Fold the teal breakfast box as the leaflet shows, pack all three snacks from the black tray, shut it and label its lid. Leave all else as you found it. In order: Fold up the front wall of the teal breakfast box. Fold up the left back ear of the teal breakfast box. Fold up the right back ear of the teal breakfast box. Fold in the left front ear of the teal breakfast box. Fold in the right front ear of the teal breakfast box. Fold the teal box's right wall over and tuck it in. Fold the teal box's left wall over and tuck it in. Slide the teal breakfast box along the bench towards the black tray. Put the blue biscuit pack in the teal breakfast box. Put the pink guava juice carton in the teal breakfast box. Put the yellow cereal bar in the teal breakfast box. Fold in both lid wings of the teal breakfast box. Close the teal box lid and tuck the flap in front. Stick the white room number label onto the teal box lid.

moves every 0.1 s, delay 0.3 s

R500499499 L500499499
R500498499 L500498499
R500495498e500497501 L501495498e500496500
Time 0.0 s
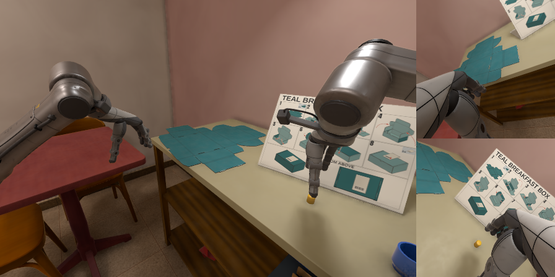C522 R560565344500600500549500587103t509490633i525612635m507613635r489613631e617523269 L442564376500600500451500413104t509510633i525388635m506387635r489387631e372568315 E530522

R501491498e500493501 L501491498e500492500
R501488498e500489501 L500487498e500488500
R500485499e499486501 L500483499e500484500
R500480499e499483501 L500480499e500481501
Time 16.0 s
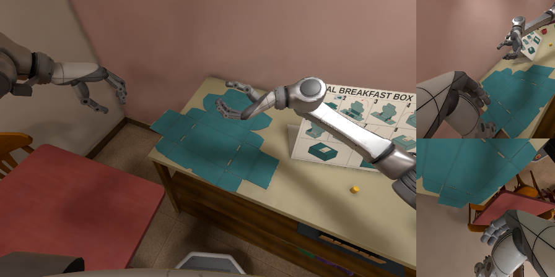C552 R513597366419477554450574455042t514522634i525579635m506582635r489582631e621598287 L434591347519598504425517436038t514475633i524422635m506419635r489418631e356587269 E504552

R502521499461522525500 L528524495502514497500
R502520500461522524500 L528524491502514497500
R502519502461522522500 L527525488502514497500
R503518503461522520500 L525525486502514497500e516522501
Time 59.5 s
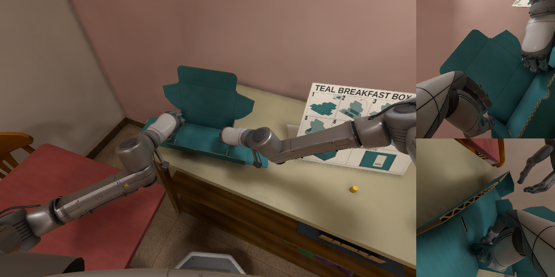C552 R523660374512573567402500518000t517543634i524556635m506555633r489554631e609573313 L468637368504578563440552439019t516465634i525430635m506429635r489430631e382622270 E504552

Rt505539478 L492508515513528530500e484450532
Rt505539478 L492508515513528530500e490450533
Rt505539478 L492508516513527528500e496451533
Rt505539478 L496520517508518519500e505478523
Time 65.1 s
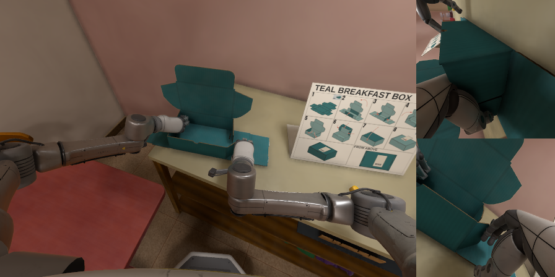C552 R528657347510593535524464590047t513519634i525581635m506582635r488583631e602621282 L466659395507555583401492514000t518456632i523442635m505441634r488442630e381597302 E504552

R473493505494500501500r500497500 Lt503471485
R476499505498499500500t501511499i500494500m500497500r500495500 Lt503471485
R482501504t501521496i499488498m500494499 Lt503471485
R487501503t502527493i499484497m500492498 Lt503471485
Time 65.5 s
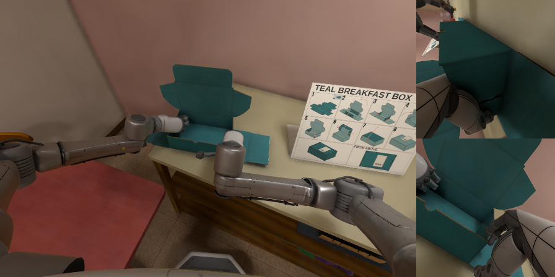C552 R517650350504598517526482595047t513519634i524583635m506582635r488582631e592621290 L466659395508555583401493514000t518456632i523442635m505442634r488442630e381597302 E504552

R491500502t501522493i499487497m500494498 Lt503471485
R493499501t500514495i500491498m500496499 Lt503471485
R495499501t499508497i500496499 Lt503471485
R497499502t499509497i500496499m500498500 Lt503471485
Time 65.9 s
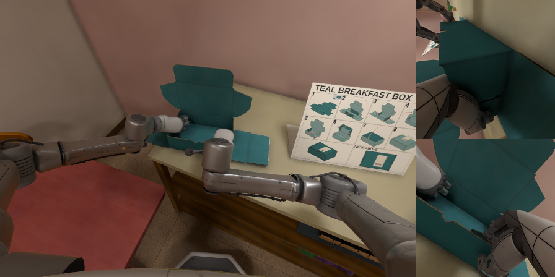C552 R510650351505598517525483595021t517537631i524573634m506577634r488578631e584621293 L466659395508555583401492514000t518456632i523442635m505441634r488442630e381597302 E504552

R498499503t498508497 Lt503471485
R498499503t500517494i499488497m500490499r500498500 Lt503471485
R498499502t500517493r500494500 Lt503471485
R498499501t500517493i499488497m500491499r500491500 Lt503471485
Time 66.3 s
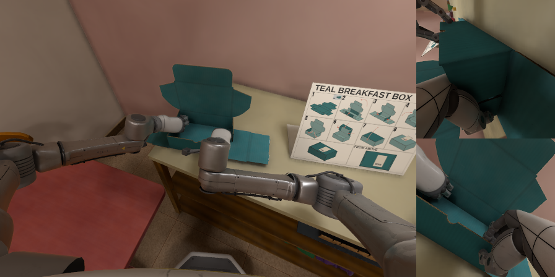C552 R508650352505598517525483595008t518545628i524566632m506572633r488578631e582621294 L466659395507555583401492514000t518456632i523442635m505442634r488442630e381597302 E504552

R497496500505500499500t500519492i499485495m500494499r500489500 Lt503471485
R497493500510500498500t500516493i500487496m500496499r500493500e499497503 Lt503471485
R497493499515500496500t500507497i500495498m500499499r500501500e500497503 Lt503471485
R498494498519500495500t500500499i500501499m500501499r500507500 Lt503471485
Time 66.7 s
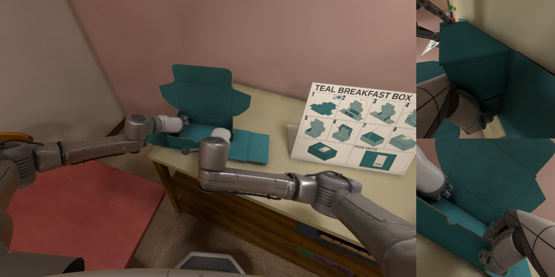C552 R507649352505598518525482595002t518546629i523565633m506564633r488571631e582621294 L466659395507555583401492514000t518456632i523442635m505442634r488443630e381597302 E504552

R498494498519500495500t500499499i499501499r500508500 Lt503471485
R499491499518500496500t500499500i499501500m500501500 Lt503471485
R500483499512499497500m500501500r500503500 Lt503471485
R502476499505499499500e499501499 Lt503471485
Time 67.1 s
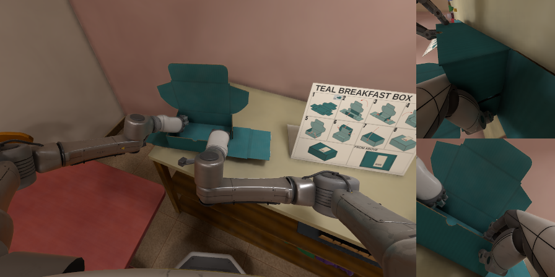C552 R507647352511591540524459588005t518545630i524567634m507566633r488571631e582621295 L466660395509555583401493515000t518456632i523442635m505442634r488443630e381597302 E504552

R519477499501498501500t500499500i500503500m500504500r500504500e519501492 Lt503471485
R540483498499496503500t498487502i501510501m500509501r500507500e546493487 Lt503471485
R554490500499495504500t496480504i501514501m500513502r500510500e563484482 Lt503471485
R556496503499494504500t497481503i501511501r500507500e567478478 Lt503471485
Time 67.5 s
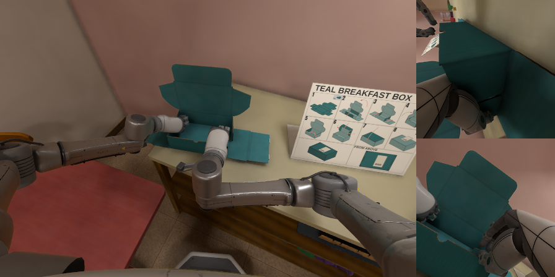C552 R508638352513584553521446581007t518544630i523567634m507567633r488575631e581621295 L466660395507555583401492514000t518456632i523442635m505442634r488443630e381597302 E504552

R555501506499494504500t498488502m500506501r500502500e565474474 Lt503471485
R554505509499494505500t499494501m500503501e561470472 Lt503471485
R553509510499494504500r500498500e556467470 Lt503471485
R552512511499494504500t500498500i501500500e548466469 Lt503471485
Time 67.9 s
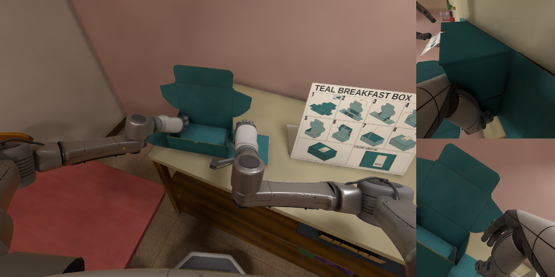C552 R529635353504585552517448584039t514525633i524581635m507580635r488585631e604615287 L466660395507555583401492513000t518456632i523442635m505442634r488443630e381597302 E504552

R549518511499494504500t500499500e539470468 Lt503471485
R545525511499494505500e529478471 Lt503471485
R535537509499495505500e516492476 Lt503471485
R523545506499495504500e504507481 Lt503471485
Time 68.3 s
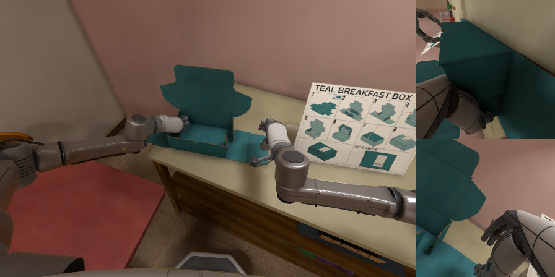C552 R552639357494586550513451586045t514520634i525582635m507582636r488583631e629601274 L466660395507555583401492513000t518456632i523442635m505442634r488443630e381597302 E504552

R511534503500496503500e499510488 Lt503471485
R502514500500498501500 Lt503471485
Lt503471485
Lt503471485
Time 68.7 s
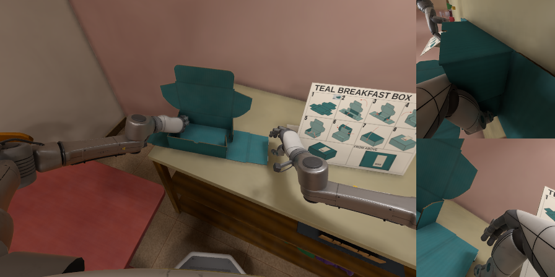C552 R565655360485586548509453588045t514520634i525582635m507582636r488583631e637597263 L466660395507555583401492513000t518455632i523442635m505442634r488443630e380597302 E504552

Lt503471485
Lt503471485
R498500501 Lt503471485
R497500502 Lt503471485
Lt503471485
